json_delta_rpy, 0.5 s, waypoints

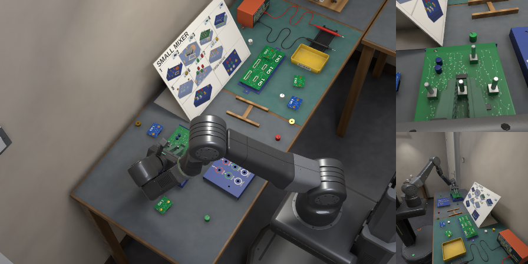R 574 79 79, 1 -82 -57, -100 -1 0, 12. Base. Camera -75 752 1652, 34 -41 -85, -83 -56 -6

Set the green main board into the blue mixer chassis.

{"arm": {"position": {"x": -0.5, "y": 0.5, "z": -22.6}, "grip": 0.00}, "base": {"forward": -0.1, "left": 0.1, "turn_left": 0.0}}
